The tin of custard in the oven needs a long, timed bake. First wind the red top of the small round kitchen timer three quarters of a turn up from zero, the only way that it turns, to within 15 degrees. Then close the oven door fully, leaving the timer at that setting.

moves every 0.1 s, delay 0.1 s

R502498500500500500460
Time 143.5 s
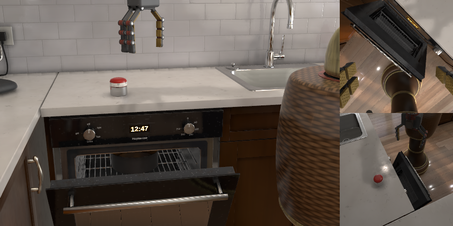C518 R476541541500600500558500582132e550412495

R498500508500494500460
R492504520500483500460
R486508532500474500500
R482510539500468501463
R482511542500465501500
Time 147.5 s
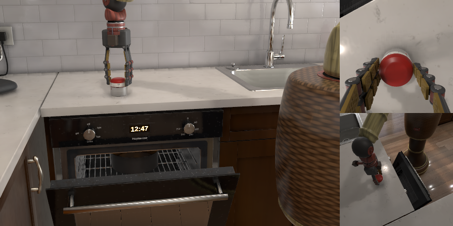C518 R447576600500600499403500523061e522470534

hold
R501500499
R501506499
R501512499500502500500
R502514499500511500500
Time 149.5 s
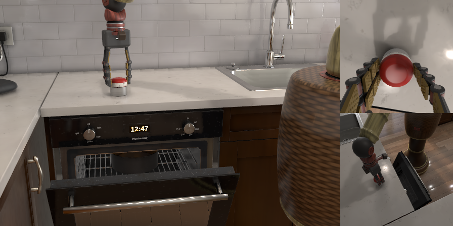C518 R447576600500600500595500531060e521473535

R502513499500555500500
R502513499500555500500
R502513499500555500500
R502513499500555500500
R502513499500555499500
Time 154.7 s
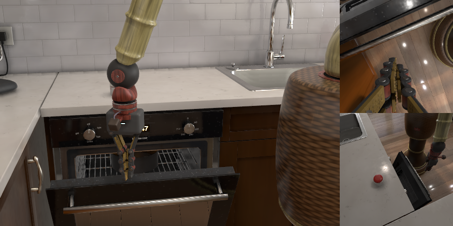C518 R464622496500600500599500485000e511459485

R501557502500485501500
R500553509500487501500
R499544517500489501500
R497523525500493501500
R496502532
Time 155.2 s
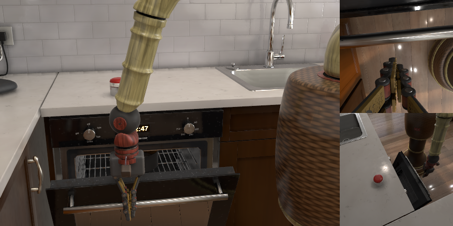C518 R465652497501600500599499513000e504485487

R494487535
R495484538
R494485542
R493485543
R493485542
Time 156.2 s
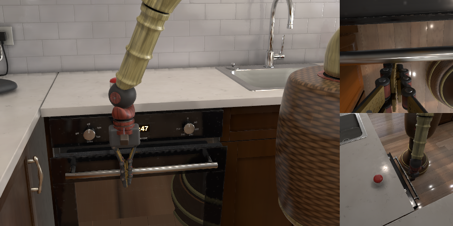C518 R459642532500600500599499516000e509484509

R498494523
R498494520500500501500
R500495511
R500496504
hold
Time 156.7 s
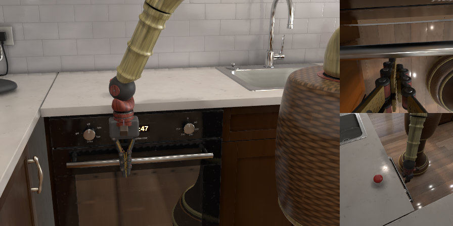C518 R457640545500600500599500516000e511485514

hold
hold
hold
R501499501
R500499502
hold
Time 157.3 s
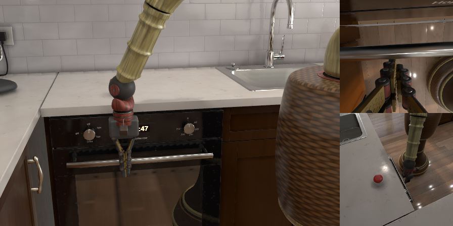C518 R457640545500600500599500516000e511485514

hold
hold
R503493489500500500540
R505488478500500500540
R506483468500500500540
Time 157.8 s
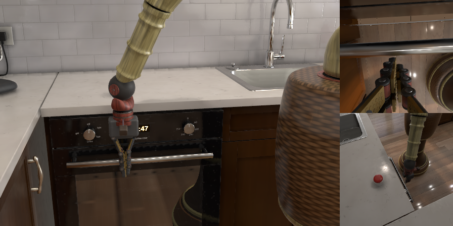C518 R457638542500600500599500516000e511484514

R508481462500500500540
R508480461500500500540
R508481462499500499540
R507484468499500499540
R505487476499500500540
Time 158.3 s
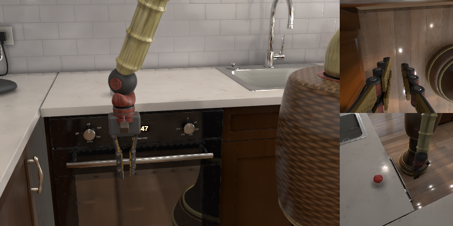C518 R460629523500600501599500516023e511471503

R503492487499500500540
R502496496500500500534
hold
hold
hold
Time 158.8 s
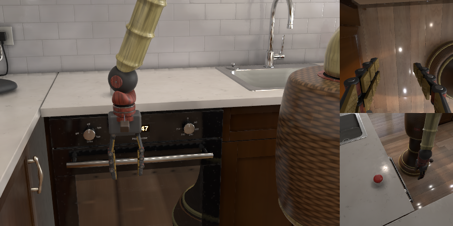C518 R461627518500600501599500516068e511467499

hold
hold
hold
hold
hold
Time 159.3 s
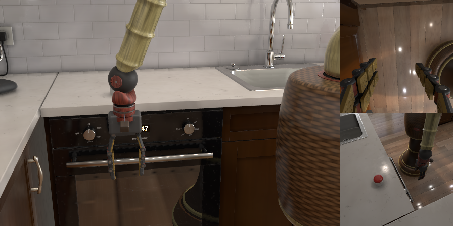C518 R461627518500600501599500516070e511467499

hold
R501498500
hold
hold
hold
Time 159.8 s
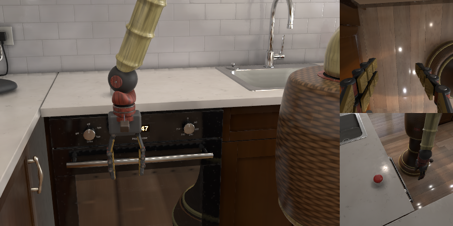C518 R461627518500600501599500516070e511467499

done
